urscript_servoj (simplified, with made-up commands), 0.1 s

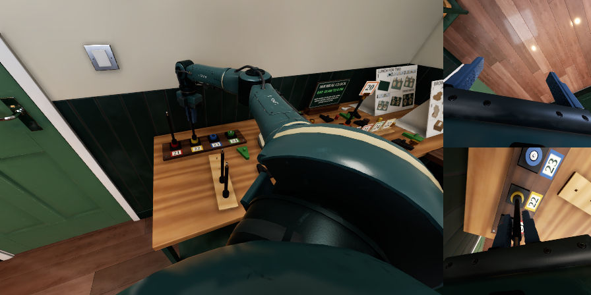R joints 97 50 -99 49 -84 89 90, 563 -479 154, 1 1 -100, -100 1 -1, 19. L joints -30 79 55 122 95 -116 32, 291 439 221, 0 0 -100, -12 99 0, 110. Torso joints 364. Base. Head -53 40. Camera 80 -68 501, 46 -61 -64, -80 -60 0
right: servoj([1.6875, 0.8772, -1.7262, 0.8609, -1.4619, 1.5620, 1.5626])
right: rq_move(211)
left: servoj([-0.5252, 1.3830, 0.9623, 2.1291, 1.6546, -2.0175, 0.5648])
left: rq_move(0)
set_torso([0.364])
set_base([0.000, 0.000, 0.0000])
set_head([-0.9243, 0.6991])

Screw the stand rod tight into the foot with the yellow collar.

right: servoj([1.6765, 0.8711, -1.7034, 0.8462, -1.4728, 1.5755, 1.0318])
